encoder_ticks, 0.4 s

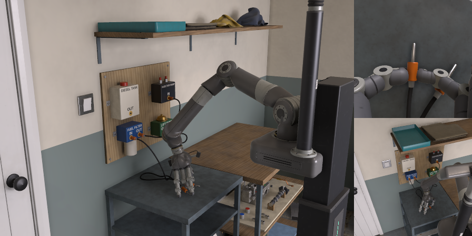R joints 19 69 43 97 149 -71 132, 503 102 813, -34 -10 -93, -44 90 7, 9, tips 0 -18 156, 30 106 172, 0 14 159, -30 116 164. Torso joints 848. Camera -529 1396 1600, 63 -73 -26, -76 -65 -1
2262,2835,2537,3150,3743,1240,3546,9,0,-18,156,30,106,172,0,14,159,-30,116,164,848

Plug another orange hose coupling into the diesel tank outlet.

2272,2806,2555,3165,3766,1213,3555,0,0,-13,154,30,106,171,0,4,154,-30,103,172,848
